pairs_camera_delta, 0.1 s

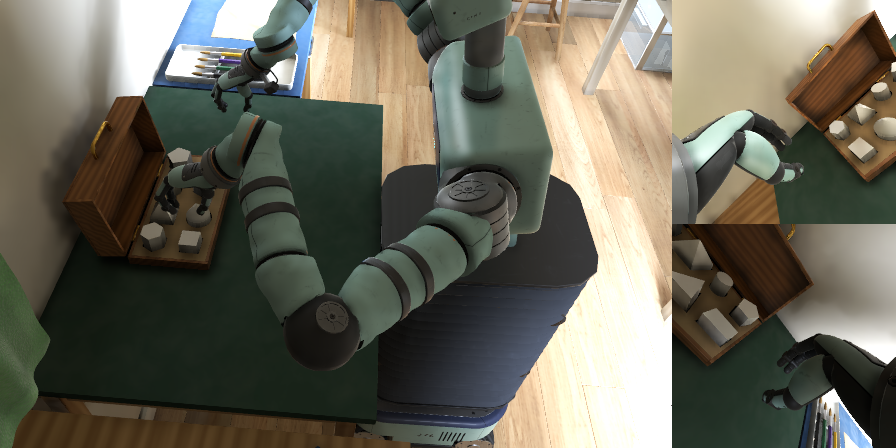R -226 -260 1260, -5 56 83, -100 -8 0, 36, tips 13 15 105, 18 63 105, 3 64 105. L -243 -28 925, -19 63 75, 98 17 11, 29, tips 12 -19 104, 18 -60 105, 3 -61 105. Base. Camera 1728, 5 -65 -76

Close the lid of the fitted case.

R: position x=+20 y=-34 z=+19 rotation rx=-1.6 ry=-0.1 rz=+0.0 grip=-1 thumb thumb_x=+0 thumb_y=+0 thumb_z=+0 index index_x=+0 index_y=+0 index_z=+0 middle middle_x=+0 middle_y=+0 middle_z=+0 | L: position x=-31 y=-32 z=+16 rotation rx=-0.1 ry=-2.0 rz=+1.7 grip=+1 thumb thumb_x=+0 thumb_y=+1 thumb_z=+0 index index_x=+0 index_y=+0 index_z=+0 middle middle_x=+0 middle_y=+0 middle_z=+0 | base forward=+0 left=+0 turn_left=+0.0
